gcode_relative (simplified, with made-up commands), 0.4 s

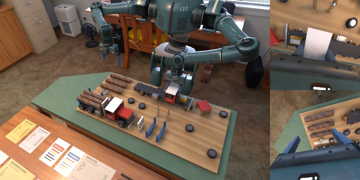R 373 -298 188, 0 0 -100, 0 100 0, 110. L 383 133 100, 22 0 -98, 1 -100 0, 58. Base. Camera 1116 342 845, -61 -39 -69, -49 87 -6

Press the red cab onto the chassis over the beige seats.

T2 G91 G1 X0.0 Y0.5 Z17.5 A0.0 B0.0 C0.0 S45.7
